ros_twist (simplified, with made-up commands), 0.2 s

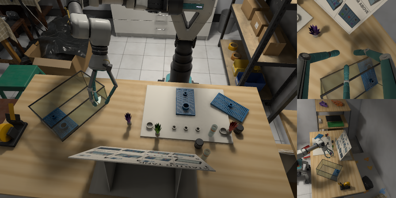R 646 -371 156, 49 -5 -87, 20 -96 18, 43, tips 0 -28 199, 24 14 200, -24 14 200. Base. Camera 1099 -83 795, -61 -10 -79, -14 99 -2

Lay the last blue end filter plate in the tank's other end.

twist: {linear: {x: -0.081, y: 0.270, z: -0.020}, angular: {x: 0.39, y: -0.15, z: -0.45}}
gripper: {position: 0.043}
thumb: {thumb_x: 0.000, thumb_y: 0.000, thumb_z: 0.000}
index: {index_x: 0.000, index_y: 0.000, index_z: 0.000}
middle: {middle_x: 0.000, middle_y: 0.000, middle_z: 0.000}
cmd_vel: {linear: {x: 0.000, y: 0.000}, angular: {z: 0.00}}
